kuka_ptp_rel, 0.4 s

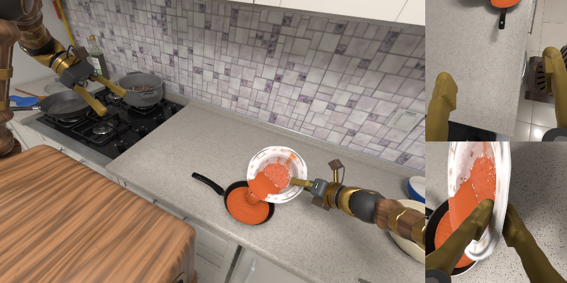R joints 136 55 13 101 21 -25 -66, 532 -300 135, 49 65 -58, 36 -76 -55, 6. L joints 159 -14 -50 122 64 -96 39, 362 267 332, 25 -71 -66, -93 -35 2, 100. Torso joints 451. Camera 36 -207 624, 70 31 -64, 46 -89 7

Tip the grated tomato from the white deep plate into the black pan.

R: PTP_REL {A1 6.82, A2 6.33, A3 -0.76, A4 10.32, A5 -4.83, A6 13.35, A7 -7.57}
R: GRIP(0.3)
